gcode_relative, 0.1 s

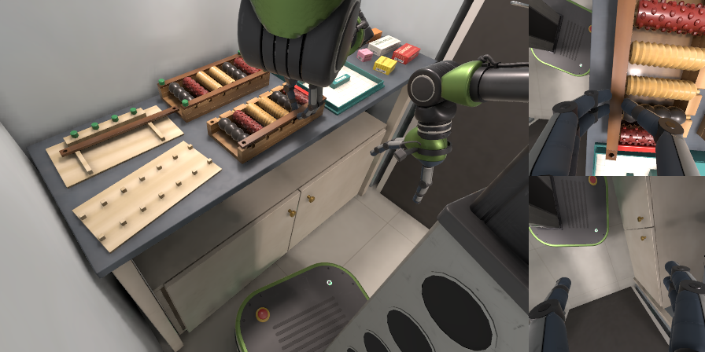R 176 -211 804, 21 3 -98, 97 10 21, 126, tips 0 -75 146, 12 74 147, -12 74 147. L 415 -63 865, -2 9 -100, 95 31 1, 11, tips 0 14 144, 12 -15 146, -12 -14 146. Base. Camera -121 314 1350, 57 -31 -76, -43 -90 5

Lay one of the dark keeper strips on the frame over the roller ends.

T2 G91 G1 X1.0 Y0.2 Z-1.6 A0.0 B0.0 C0.0 S0.2
T2 M100 (thumb) 0.0 5.1 4.0
T2 M100 (index) 0.0 -4.9 2.9
T2 M100 (middle) 0.0 -5.9 4.0
